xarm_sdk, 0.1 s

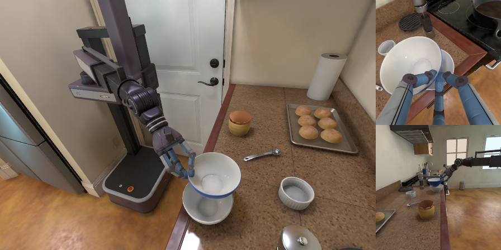R 480 717 1064, 38 63 -68, 43 -77 -48, 2, tips 0 -11 147, 2 2 144, -10 8 143. Camera 754 858 1477, -73 -32 -61, -35 93 -8
arm.set_servo_cartesian([479.5, 717.0, 1064.4, -144.6, -33.9, 7.5])
arm.set_gripper_position(11)
arm.move_thumb(0.0, -11.2, 146.6)
arm.move_index(1.6, 2.4, 144.0)
arm.move_middle(-10.1, 7.7, 143.5)

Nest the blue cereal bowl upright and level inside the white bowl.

arm.set_servo_cartesian([507.9, 708.6, 1065.3, -143.9, -33.9, 5.1])
arm.set_gripper_position(96)
arm.move_thumb(0.0, 16.8, 126.6)
arm.move_index(-8.4, -17.6, 130.0)
arm.move_middle(-5.1, -11.2, 135.5)
